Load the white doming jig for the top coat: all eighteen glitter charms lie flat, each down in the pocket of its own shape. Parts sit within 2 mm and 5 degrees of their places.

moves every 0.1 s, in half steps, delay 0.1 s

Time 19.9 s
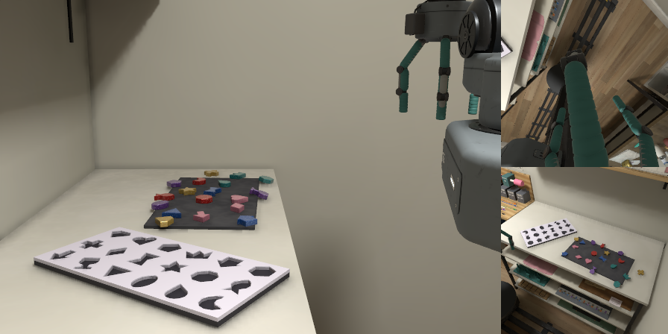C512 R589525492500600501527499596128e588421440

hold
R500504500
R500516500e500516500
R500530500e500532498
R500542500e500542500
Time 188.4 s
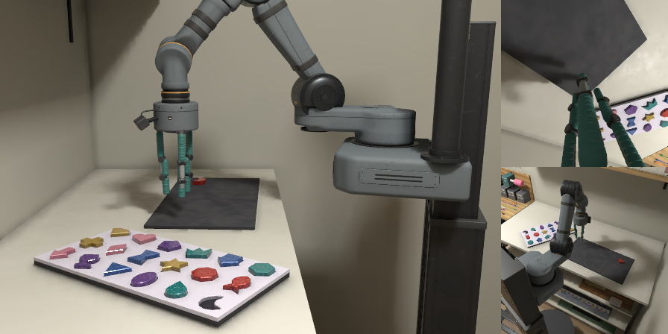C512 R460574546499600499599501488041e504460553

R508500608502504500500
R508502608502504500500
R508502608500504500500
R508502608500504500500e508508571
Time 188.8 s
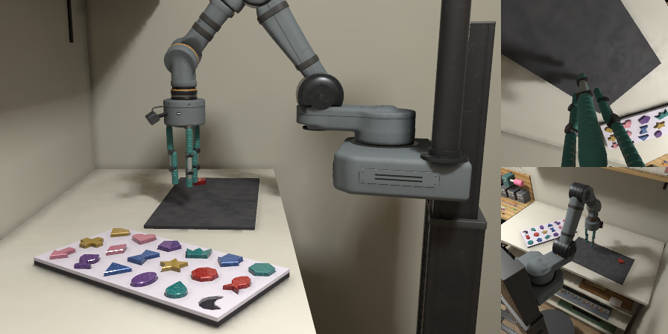C512 R462574569499600500599501485041e506459567

R506502608500504500500
R508504608500504500500
R506504608502504500500
R506504608502504500500
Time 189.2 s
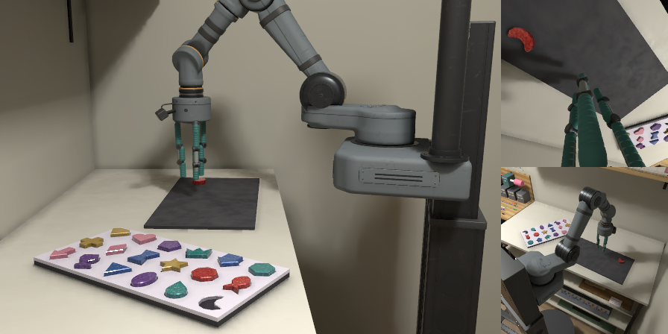C512 R464574593500600499598500482041e507462582

R508504608502504500500
R509506604500504500500
R507508595500504500500
R504508578502504500500
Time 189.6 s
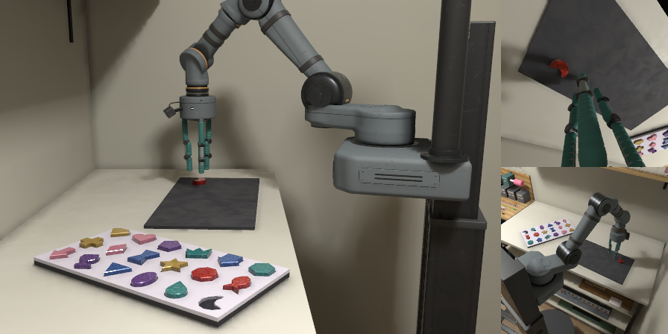C512 R466575616500600499598500479041e508466595

R504508558
R502514531502502500500
R500520510
R498518500
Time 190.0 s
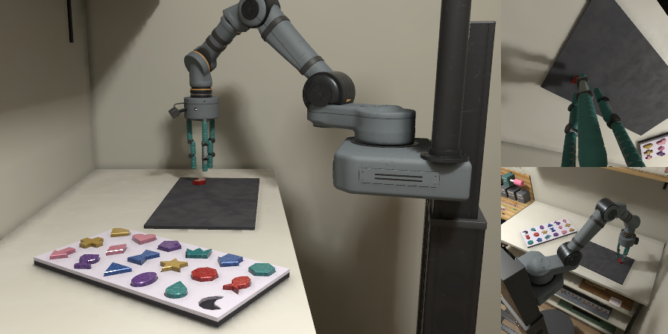C512 R467578629500600500597500477041e508470603

R498512498
hold
hold
hold
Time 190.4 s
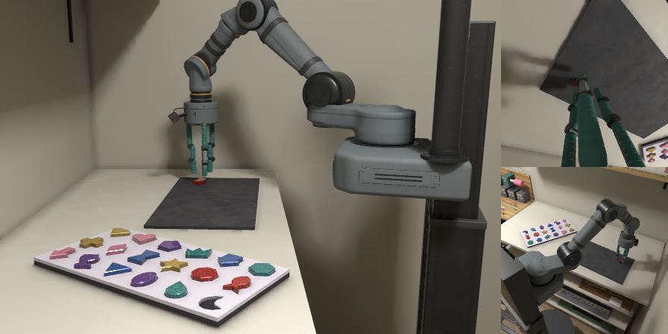C512 R466580629500600500597500477041e506471604

R500516500
R498532500500498500500
R498530500
R498518500500500500480
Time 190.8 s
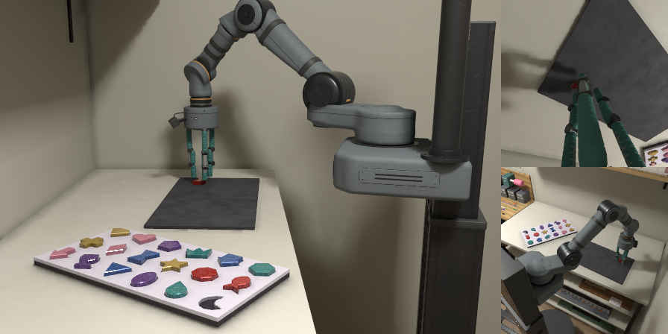C512 R466585629500600500598500478041e505473604

R502510500
R502506500
hold
hold
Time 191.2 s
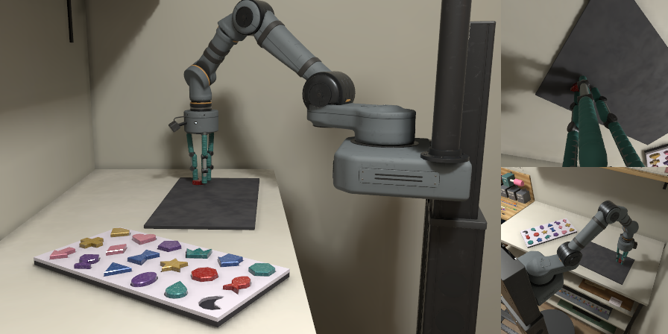C512 R466587629500600500597500478027e504474605

hold
hold
R500500500500500500492
hold
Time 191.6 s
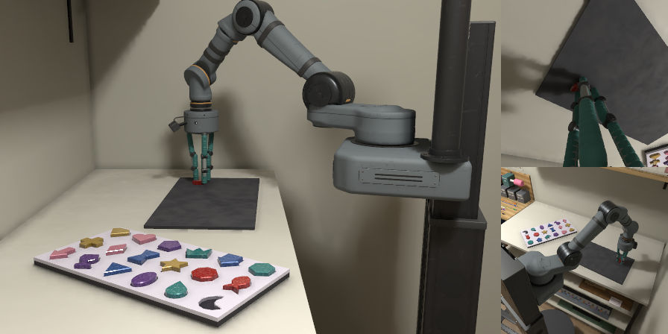C512 R466587629500600500597500478026e504474605

hold
R500484500500500500490
R500468500500496500500
R500464500500482500500
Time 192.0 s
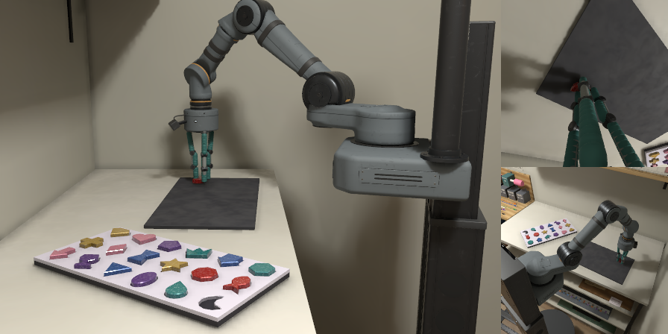C512 R466584629500600500598500478025e505473605

R500470500500464500500
R500482500500432500500
R498494500498404500500
R500500500498392500500
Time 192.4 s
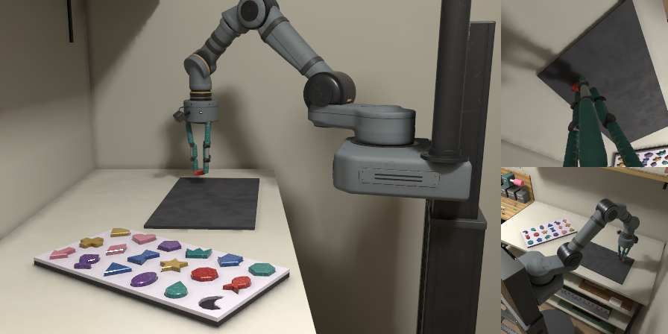C512 R466579629500600501599500516025e507470603

R501500496498394502500
R504490470500422502500
R507482438500450500500
R509482408500462498500
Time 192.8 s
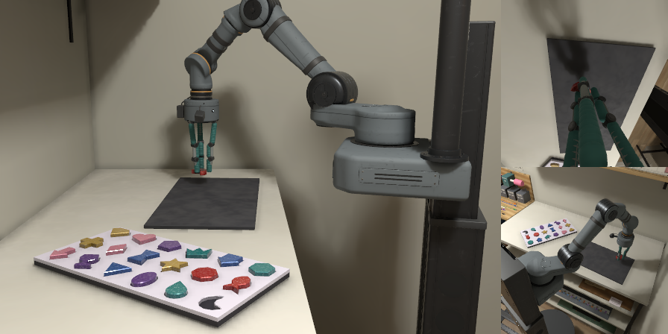C512 R467578625499600500568500573025e509470603

R510488392498464498500
R512492386498464498500
R512494386498464500500e514478442
R512494386498464500500e512482443
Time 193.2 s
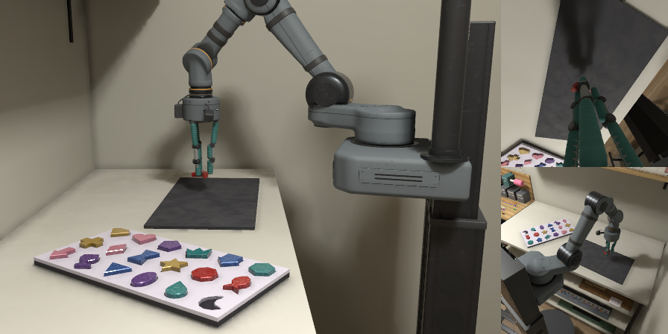C512 R469575602500600501545500589025e511463590

R514496386498464500500e508484442
R512498386498462498500e504486442
R512498386498462498500
R511498388498464500500
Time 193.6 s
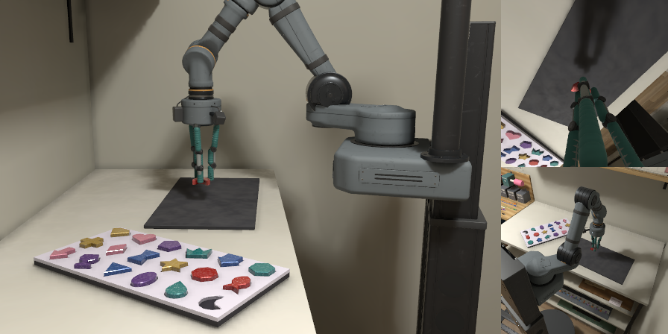C512 R471574577500600501518499598025e513459577

R511498388498464500500
R511500388498464500500
R512500386498464500500
R510500386498462500500
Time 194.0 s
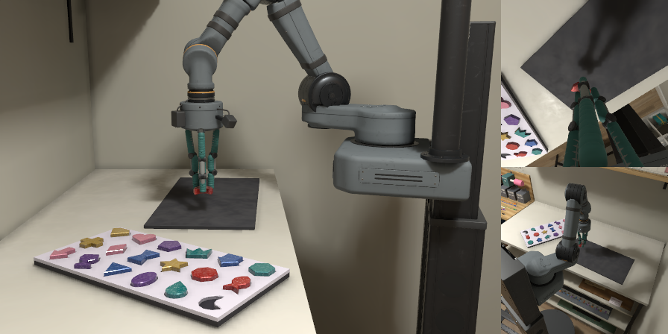C512 R473574552500600500491500600025e513457564

R512500386500462500500
R512500386500464500500
R512500386498464500500
R509500388498462500500
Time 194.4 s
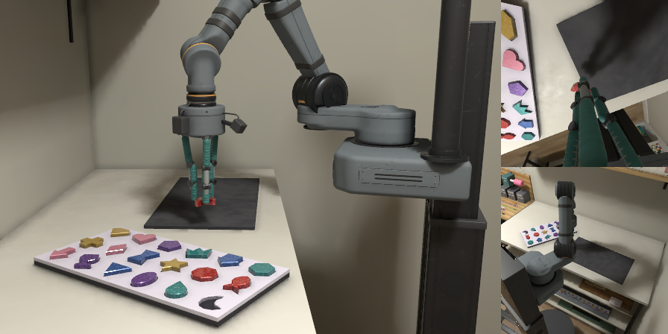C512 R476574527500600501464499593025e513458549

R509502388498462500500
R510502386498464500500
R512502386500464500500
R512502386500462500500
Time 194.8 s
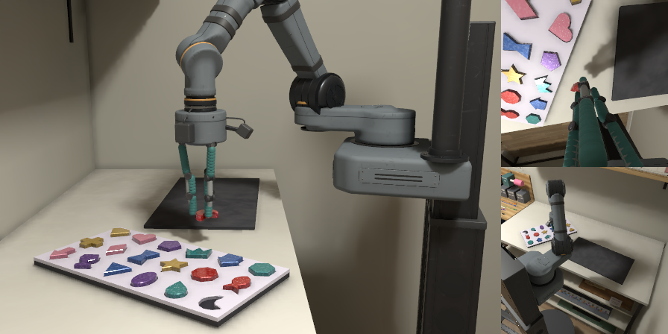C512 R478574502500600500439500580025e511460533

R510502386498462500500
R510502386498464500500
R509504388498464502500
R510504386498464502500
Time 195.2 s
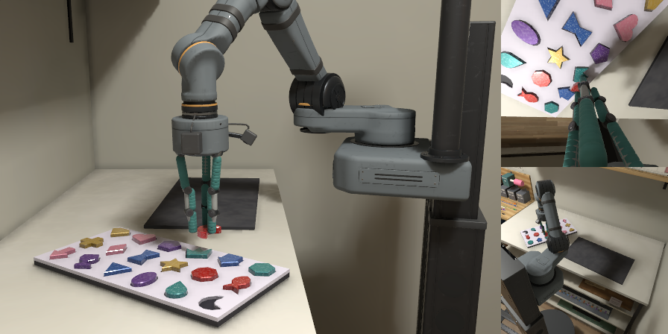C512 R480575478501600501420500560025e510465516

R512504386498464502500
R510504386498462502500
R509504388498462500500
R511506390498464500500
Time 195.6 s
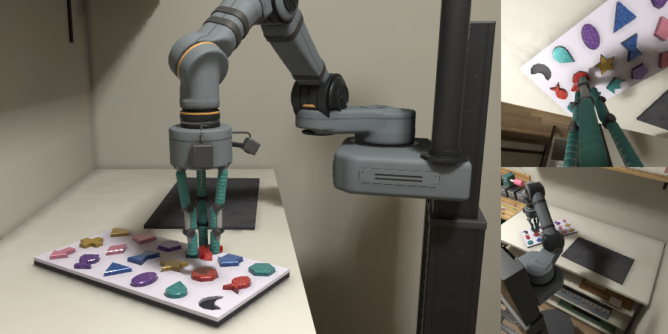C512 R483576453501600501406500535025e511473499

R509506398498464502500
R507506416498468502500
R505508438498474502500
R503516468498486502500
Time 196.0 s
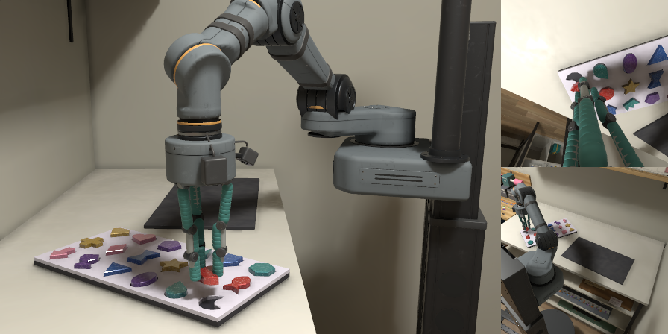C512 R485577433501600501401501510025e512483482

R500520490
R498518500
R498512502
R500506500500498500500
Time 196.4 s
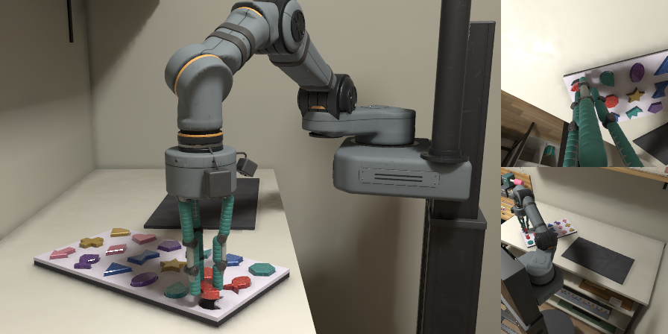C512 R485581430500600500400500506025e512486478

hold
hold
hold
R500508502
R500516502500500502500
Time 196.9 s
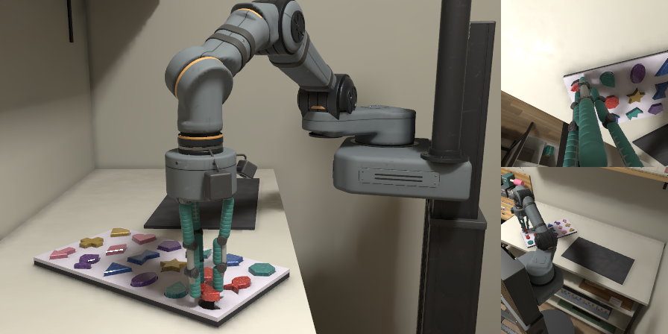C512 R485581430500600500400500505025e512487478

R500518500
R500514500
R500512500
R500510500
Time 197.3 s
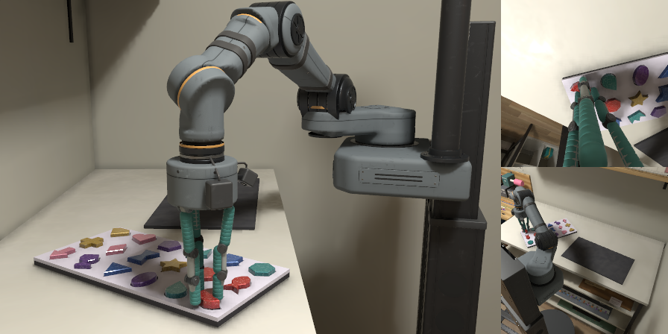C512 R485585430499600500400499505025e512488478

hold
hold
hold
R500500500500500500510
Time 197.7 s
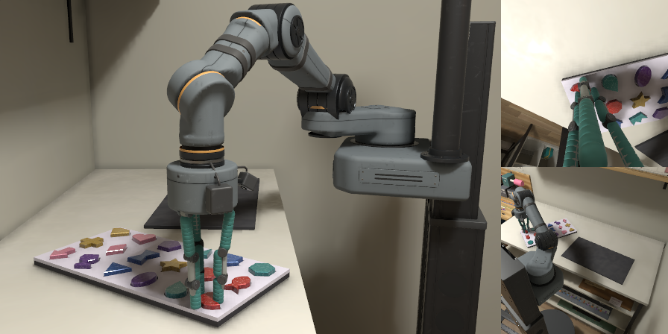C512 R485586430499600500400499505025e512489478

R500500500500500500508
hold
hold
R500502500
